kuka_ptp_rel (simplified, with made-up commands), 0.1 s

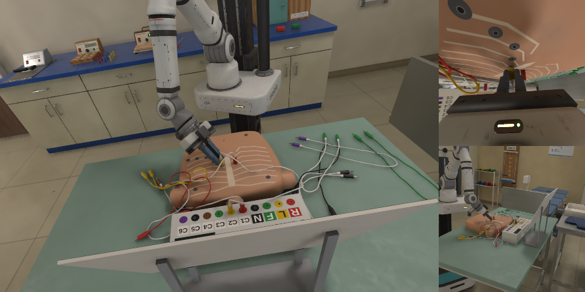R joints -2 37 126 84 44 -156, 500 173 865, 12 70 -71, -99 16 0, 11. Torso joints 500. Base. Camera 992 486 1374, -67 -41 -62, -42 90 -14

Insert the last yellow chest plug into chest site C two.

PTP_REL {A1 0.11, A2 -0.53, A3 0.10, A4 -0.38, A5 0.31, A6 0.41}
GRIP(0.0)
